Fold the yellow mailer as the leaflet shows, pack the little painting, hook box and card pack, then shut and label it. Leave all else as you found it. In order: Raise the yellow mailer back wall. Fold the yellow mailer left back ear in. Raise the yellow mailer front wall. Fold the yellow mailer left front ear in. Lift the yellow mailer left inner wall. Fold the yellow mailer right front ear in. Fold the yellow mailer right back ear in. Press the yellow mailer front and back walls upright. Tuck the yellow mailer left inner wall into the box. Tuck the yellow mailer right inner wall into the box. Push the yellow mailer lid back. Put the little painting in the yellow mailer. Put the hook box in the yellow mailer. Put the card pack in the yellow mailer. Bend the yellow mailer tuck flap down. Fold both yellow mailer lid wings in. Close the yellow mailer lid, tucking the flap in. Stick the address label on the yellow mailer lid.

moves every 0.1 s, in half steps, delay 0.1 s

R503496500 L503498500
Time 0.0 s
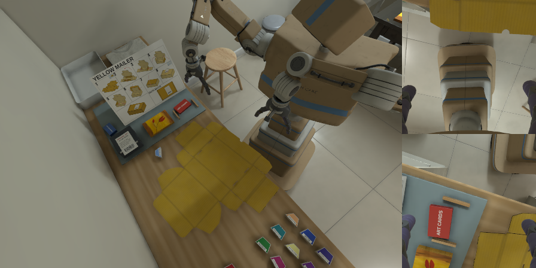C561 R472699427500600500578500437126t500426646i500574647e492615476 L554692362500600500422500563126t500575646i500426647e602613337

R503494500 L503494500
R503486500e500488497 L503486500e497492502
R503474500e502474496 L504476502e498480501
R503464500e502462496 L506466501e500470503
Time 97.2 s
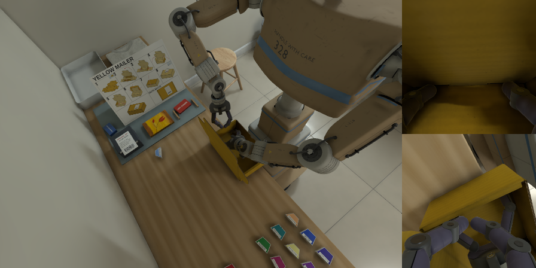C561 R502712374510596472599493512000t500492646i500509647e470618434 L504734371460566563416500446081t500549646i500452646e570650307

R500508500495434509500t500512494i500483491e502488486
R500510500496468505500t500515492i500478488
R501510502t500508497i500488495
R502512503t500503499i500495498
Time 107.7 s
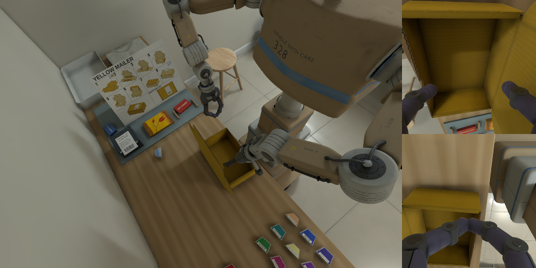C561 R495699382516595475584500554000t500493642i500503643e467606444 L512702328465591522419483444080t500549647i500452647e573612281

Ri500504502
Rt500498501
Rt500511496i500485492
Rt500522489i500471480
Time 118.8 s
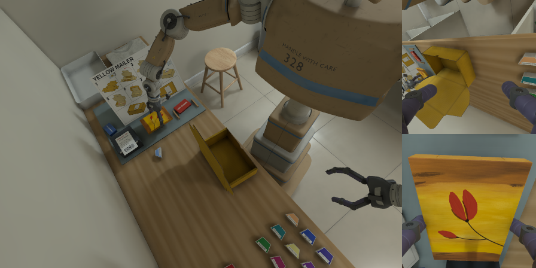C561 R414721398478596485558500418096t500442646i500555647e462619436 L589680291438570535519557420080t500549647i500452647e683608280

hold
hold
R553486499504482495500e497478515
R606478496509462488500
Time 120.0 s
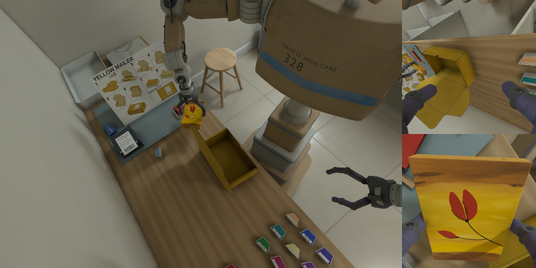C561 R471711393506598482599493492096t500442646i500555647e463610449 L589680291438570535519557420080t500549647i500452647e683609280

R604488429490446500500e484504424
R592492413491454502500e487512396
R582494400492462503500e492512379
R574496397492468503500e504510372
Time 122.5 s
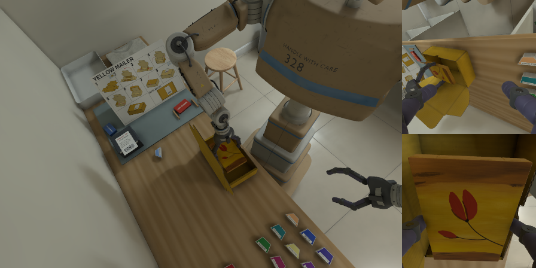C561 R505712339512597477587500549096t500442646i500555647e470616394 L590680291438570535519557420080t500549647i500452647e683609280

R500556503
R500556503
R500556503
R501548504
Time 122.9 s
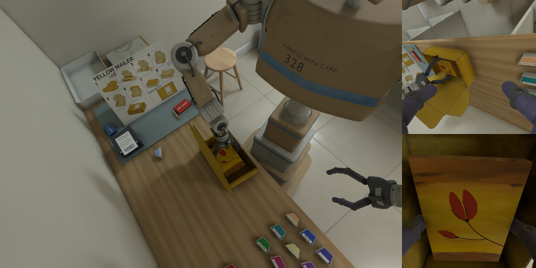C561 R504725339513597478587500549096t500442646i500555647e472624393 L590680291438570535519557420080t500549647i500452647e684609280

R501530504
R500514503
hold
R500498503
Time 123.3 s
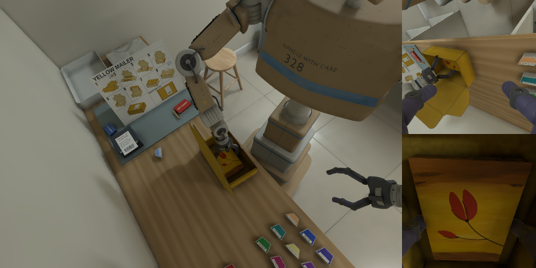C561 R504733339513597477587500549096t500442646i500555647e475629392 L590680291438570535519557420080t500549647i500452647e684609280

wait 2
Rt500509501i500487501
Rt500500499i500500501
Rt500498500i500502500
Rt500496500i500504500
Rt500492501i500509500
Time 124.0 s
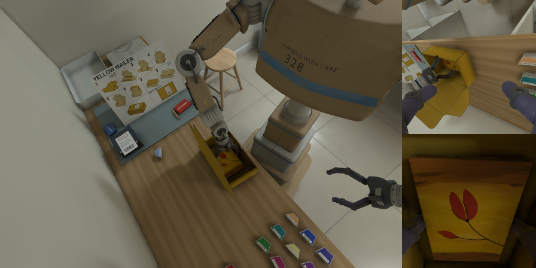C561 R504733339512597477587500549099t500441645i500557647e475629392 L590680291438570535519557420080t500549647i500452647e683609280

Rt500493500
Rt500497500i500506500
Ri500501500
hold
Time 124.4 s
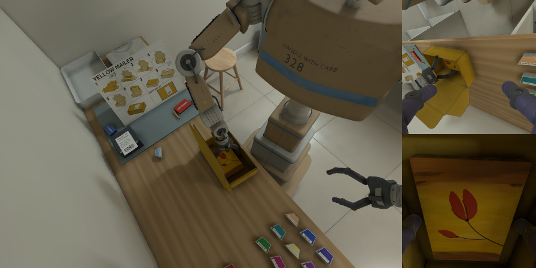C561 R504733339512597477587500549114t500434646i500565647e475629392 L590680291438570535519557420080t500549647i500452647e683609280

hold
R500490503
R500478503
R501458502
R501438502
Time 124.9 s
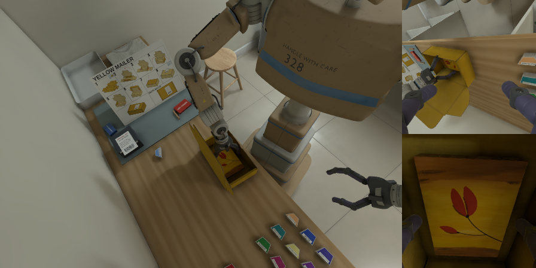C561 R504730339512597477587500549114t500434646i500565647e474628393 L590680291438570535519557420080t500549647i500452647e683609280

R500428503e484450502
R500422503e486448501
R500440503e492460499
R500470503
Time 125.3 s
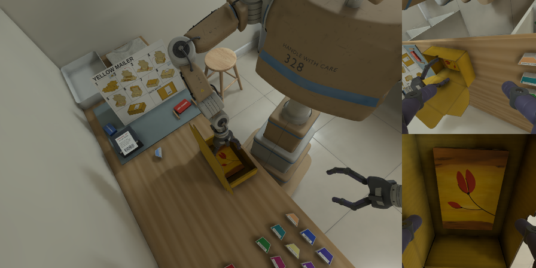C561 R504714339512597477587501549114t500434646i500565647e470616394 L590681291438570535519557420080t500549647i500452647e683609280

hold
R500498503
hold
B499498503
B498494510
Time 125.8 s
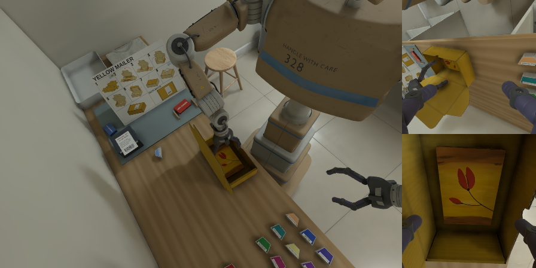C561 R504713339512597477587500549114t500434646i500565647e470616394 L590680291438570535519557420080t500549647i500452647e683609280

B495487521
B492479533
B490472544
B489468553
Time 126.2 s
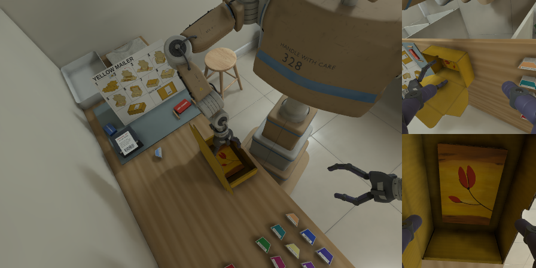C561 R504713339514597478584500554114t500434646i500565647e467616392 L593681296436570531524557421080t500549647i500452647e687609291

B487462562
B485457569
B485454573
B485453576
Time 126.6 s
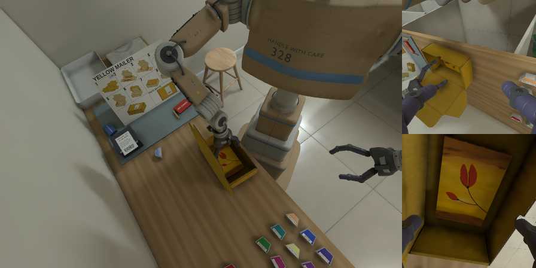C561 R505713339517597481573500569114t500434646i500565647e459616384 L600681312431570519537557427080t500549647i500452647e694609324

B484451579
B484451578
B484451577
B485455572
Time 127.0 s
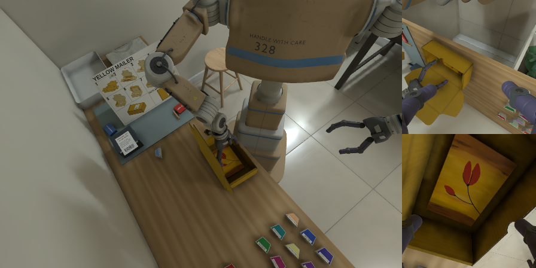C561 R507713339521597486555500584114t500434646i500565647e451616372 L605681335429570502553557437080t500549647i500452647e693609368

B486458568
B487462562
B488467553
B490473544
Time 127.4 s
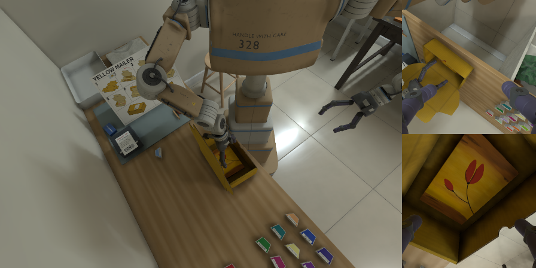C561 R508713339524597490537500593114t500434646i500565647e447616360 L604680355430570488565557449080t500549647i500452647e685609406

B493480532
B495486521
B497493510
hold
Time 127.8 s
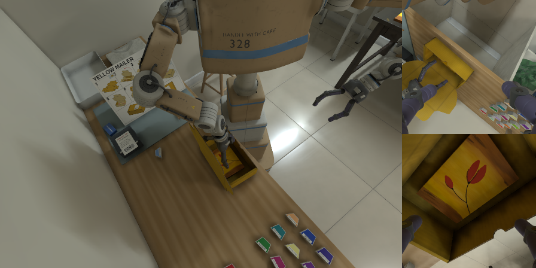C561 R508713339525597493527500596114t500434646i500565647e446616354 L602680366431570481570557456080t500549647i500452647e677609424

hold
hold
hold
hold
